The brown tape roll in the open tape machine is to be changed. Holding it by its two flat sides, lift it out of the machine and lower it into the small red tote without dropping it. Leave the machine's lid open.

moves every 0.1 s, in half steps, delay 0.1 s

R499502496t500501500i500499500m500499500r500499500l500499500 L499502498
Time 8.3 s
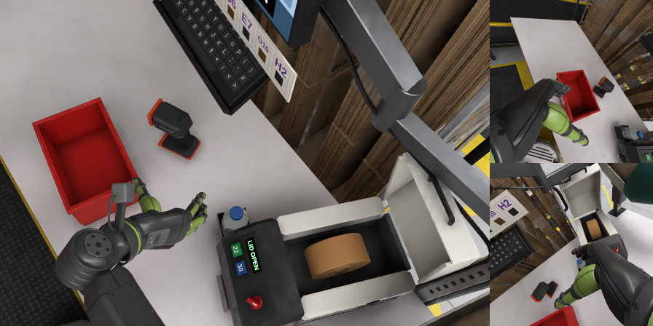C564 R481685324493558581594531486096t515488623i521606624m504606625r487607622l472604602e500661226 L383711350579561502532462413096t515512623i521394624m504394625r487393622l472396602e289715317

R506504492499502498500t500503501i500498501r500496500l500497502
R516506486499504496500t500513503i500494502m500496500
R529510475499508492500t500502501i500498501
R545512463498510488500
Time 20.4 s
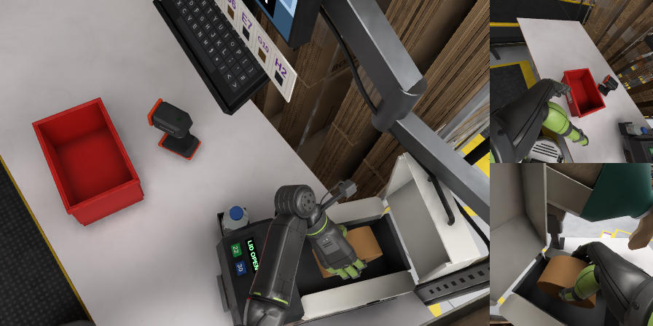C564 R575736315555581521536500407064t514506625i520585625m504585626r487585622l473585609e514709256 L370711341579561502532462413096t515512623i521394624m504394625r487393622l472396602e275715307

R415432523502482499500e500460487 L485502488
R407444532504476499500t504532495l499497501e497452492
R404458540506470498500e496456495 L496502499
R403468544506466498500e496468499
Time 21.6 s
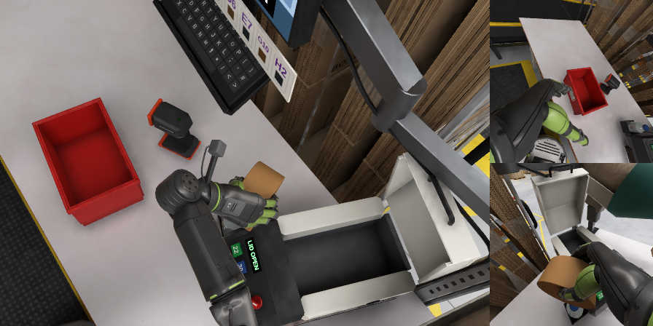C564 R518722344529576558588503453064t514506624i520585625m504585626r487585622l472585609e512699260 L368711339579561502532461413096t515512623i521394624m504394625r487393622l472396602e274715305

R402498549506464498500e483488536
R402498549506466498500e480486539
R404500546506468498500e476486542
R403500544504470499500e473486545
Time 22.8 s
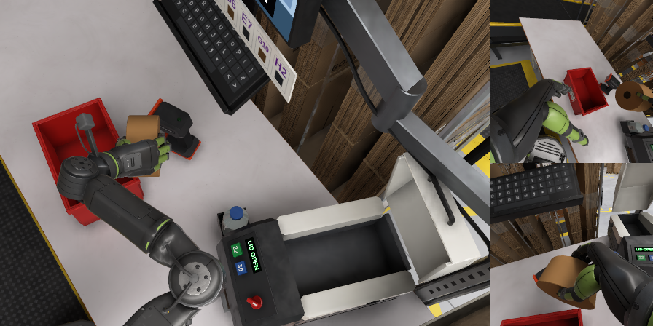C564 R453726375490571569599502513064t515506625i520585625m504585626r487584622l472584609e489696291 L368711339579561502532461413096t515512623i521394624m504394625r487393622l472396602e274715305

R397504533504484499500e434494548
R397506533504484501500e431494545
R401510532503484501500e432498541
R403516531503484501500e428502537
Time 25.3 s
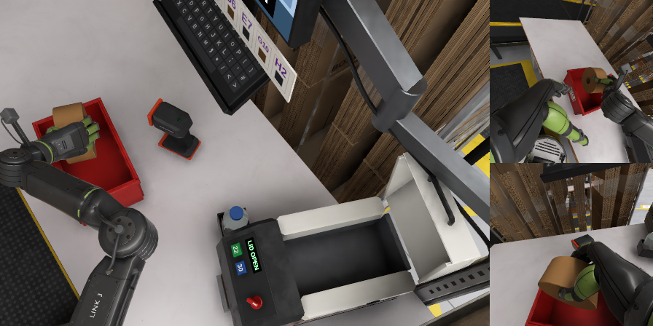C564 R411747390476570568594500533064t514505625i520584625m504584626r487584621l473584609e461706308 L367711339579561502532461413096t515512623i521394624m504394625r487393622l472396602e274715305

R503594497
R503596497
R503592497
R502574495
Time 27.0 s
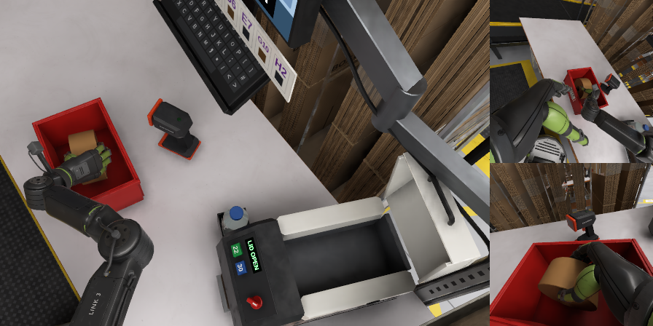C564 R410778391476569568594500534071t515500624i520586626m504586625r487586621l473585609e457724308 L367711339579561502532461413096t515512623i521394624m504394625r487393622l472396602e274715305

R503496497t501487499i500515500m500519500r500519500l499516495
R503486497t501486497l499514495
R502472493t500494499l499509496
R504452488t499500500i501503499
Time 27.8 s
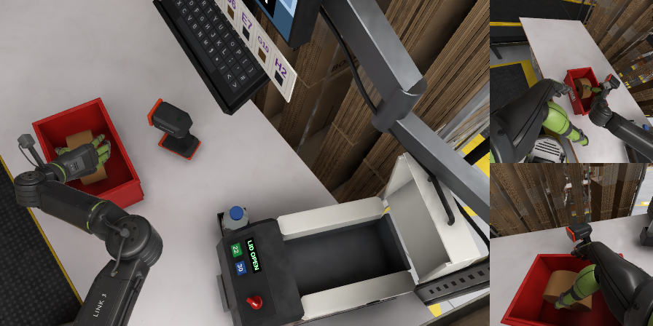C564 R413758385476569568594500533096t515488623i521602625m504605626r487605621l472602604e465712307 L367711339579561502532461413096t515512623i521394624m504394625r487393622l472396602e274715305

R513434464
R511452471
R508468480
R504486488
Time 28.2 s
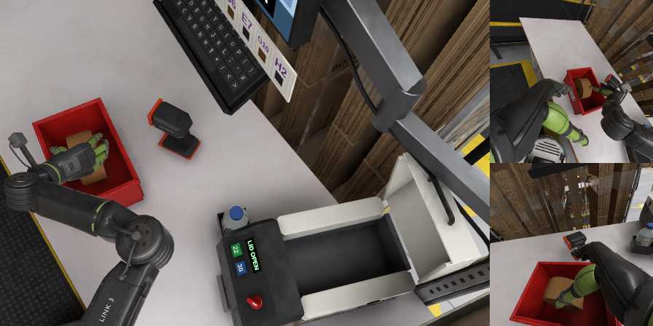C564 R415747379476569568594500533096t515489623i521603625m504605625r487605621l472602604e469706305 L367711339579561502532461413096t515512623i521394624m504394625r487393622l472396602e274715305

hold
hold
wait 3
R500502500
hold
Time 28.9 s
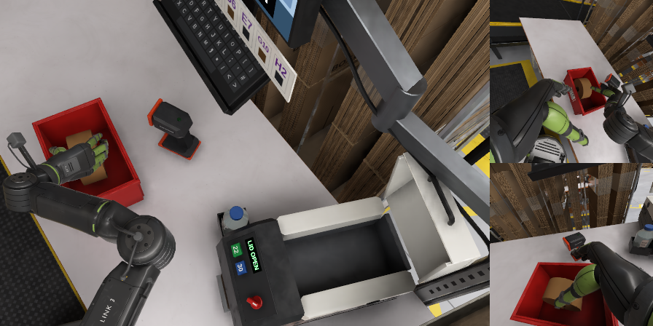C564 R415746379476569568594500533096t515489623i521603625m504605625r487605621l472602604e470705305 L367711339579561502532461413096t515512623i521394624m504394625r487393622l472396602e274715305

hold
R503502497
hold
hold
hold
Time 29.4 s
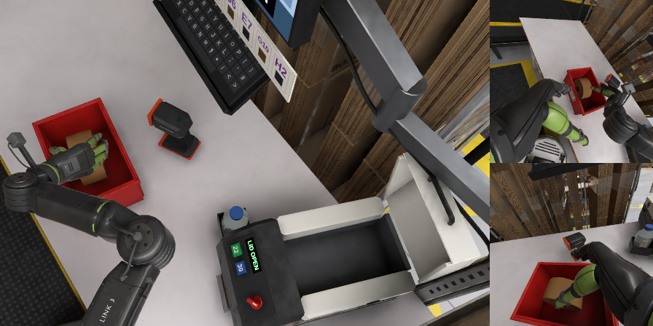C564 R415746379476569568594500533096t515489623i521603625m504605625r487605621l472602604e470705305 L367711339579561502532461413096t515512623i521394624m504394625r487393622l472396602e274715305

hold
hold
hold
hold
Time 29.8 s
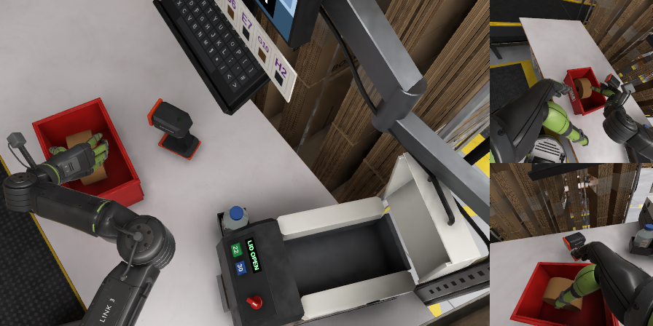C564 R415746379476569568594500533096t515489623i521603625m504605625r487605621l472602604e470705305 L367711339579561502532461413096t515512623i521394624m504394625r487393622l472396602e274715305

hold
hold
hold
hold
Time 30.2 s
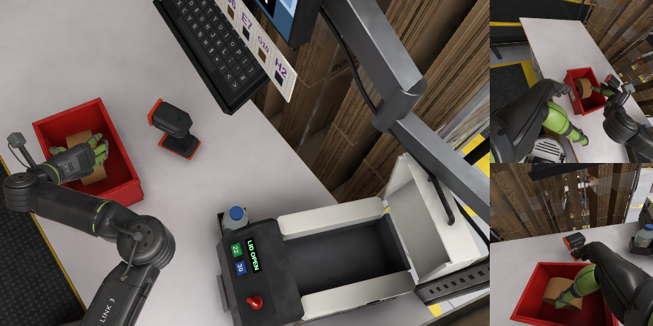C564 R415746379476569568594500533096t515489623i521603625m504605625r487605621l472602604e470705305 L367711339579561502532461413096t515512623i521394624m504394625r487393622l472396602e274715305

done
